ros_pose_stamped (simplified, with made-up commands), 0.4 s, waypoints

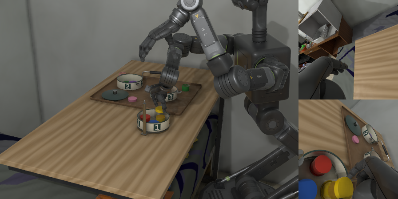R 481 33 85, -19 -9 -98, 44 -90 0, 28, tips 15 17 124, 15 75 125, 7 45 63, -10 43 56, -22 41 51. L 525 319 423, 0 0 -100, -100 0 0, 96, tips 15 12 123, 21 -106 124, 4 -106 125, -13 -107 122, -28 -104 102. Base. Camera 672 1602 832, -8 -91 -41, -100 9 1
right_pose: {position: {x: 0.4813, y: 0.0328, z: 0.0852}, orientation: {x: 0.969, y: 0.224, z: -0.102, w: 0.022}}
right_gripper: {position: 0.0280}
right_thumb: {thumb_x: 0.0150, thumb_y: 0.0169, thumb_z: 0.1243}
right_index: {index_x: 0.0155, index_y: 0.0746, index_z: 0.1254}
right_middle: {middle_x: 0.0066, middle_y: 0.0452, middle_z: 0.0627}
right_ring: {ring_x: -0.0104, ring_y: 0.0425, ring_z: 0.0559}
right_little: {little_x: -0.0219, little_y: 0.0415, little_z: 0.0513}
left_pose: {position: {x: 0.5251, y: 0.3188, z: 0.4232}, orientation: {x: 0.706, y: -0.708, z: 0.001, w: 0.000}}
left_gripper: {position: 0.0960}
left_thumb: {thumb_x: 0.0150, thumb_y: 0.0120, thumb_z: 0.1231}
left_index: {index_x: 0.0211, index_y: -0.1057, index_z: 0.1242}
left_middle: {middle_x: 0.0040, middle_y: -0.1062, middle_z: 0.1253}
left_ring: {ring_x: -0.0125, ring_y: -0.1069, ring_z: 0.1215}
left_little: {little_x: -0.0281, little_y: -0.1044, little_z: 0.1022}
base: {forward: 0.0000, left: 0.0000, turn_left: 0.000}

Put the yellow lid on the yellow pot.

right_pose: {position: {x: 0.4813, y: 0.0327, z: 0.0767}, orientation: {x: 0.969, y: 0.224, z: -0.101, w: 0.023}}
right_gripper: {position: 0.0125}
right_thumb: {thumb_x: 0.0168, thumb_y: 0.0351, thumb_z: 0.1211}
right_index: {index_x: 0.0172, index_y: 0.0575, index_z: 0.1221}
right_middle: {middle_x: 0.0066, middle_y: 0.0452, middle_z: 0.0626}
right_ring: {ring_x: -0.0106, ring_y: 0.0428, ring_z: 0.0555}
right_little: {little_x: -0.0212, little_y: 0.0406, little_z: 0.0521}
left_pose: {position: {x: 0.5247, y: 0.3192, z: 0.4235}, orientation: {x: 0.706, y: -0.708, z: 0.001, w: 0.000}}
base: {forward: -0.0001, left: 0.0000, turn_left: 0.000}
